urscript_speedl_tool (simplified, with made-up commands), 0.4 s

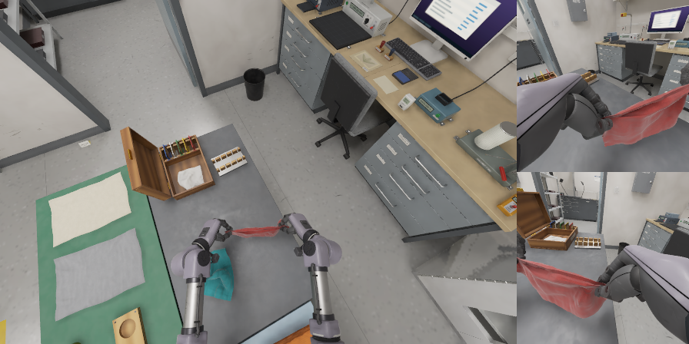R 96 842 136, -51 86 2, -13 -10 99, 0, tips 14 39 126, 21 51 126, 5 50 125, -12 43 56, -28 40 51. L -119 843 123, 52 84 12, 3 12 -99, 0, tips 16 -31 124, 20 -46 124, 5 -44 123, -12 -43 56, -28 -40 51. Base. Camera 1798, 0 91 41, 100 0 0

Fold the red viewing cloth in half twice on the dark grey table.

right: speedl(in_tool([-0.009, 0.112, 0.026, 0.08, -0.02, -0.16]), a=5)
right: rq_move(255)
right: set_thumb([0.000, 0.000, 0.000])
right: set_index([0.000, 0.000, 0.000])
right: set_middle([0.000, 0.000, 0.000])
right: set_ring([0.000, 0.000, 0.000])
right: set_little([0.000, 0.000, 0.000])
left: speedl(in_tool([-0.022, -0.073, 0.012, 0.11, 0.05, -0.13]), a=5)
left: rq_move(255)
left: set_thumb([0.000, 0.000, 0.000])
left: set_index([0.000, 0.000, 0.000])
left: set_middle([0.000, 0.000, 0.000])
left: set_ring([0.000, 0.000, 0.000])
left: set_little([0.000, 0.000, 0.000])
set_base([0.000, 0.000, 0.000])
